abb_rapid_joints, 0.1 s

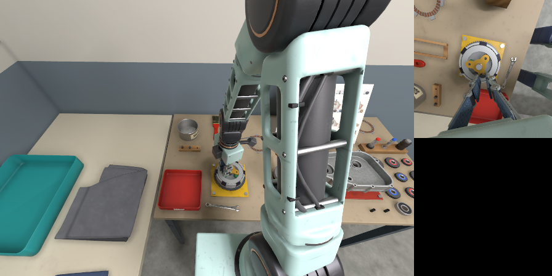R joints -19 23 -7 136 8 21 70, 354 75 121, 0 0 -100, -90 -43 -1, 16. Torso joints 402. Base. Camera -4 137 753, 63 1 -77, 2 -100 0
MoveAbsJ [-19.1,23.3,-6.8,135.7,8.1,21.1,69.8], vmax, fine, tool0;
g_MoveTo 16.2;
Set_torso [402.2];
Set_base [0.0,0.0,0.0];

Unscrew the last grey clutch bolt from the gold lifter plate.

MoveAbsJ [-26.2,24.3,-14.6,134.8,16.5,22.5,91.6], vmax, fine, tool0;
Set_base [-0.1,0.1,0.0];
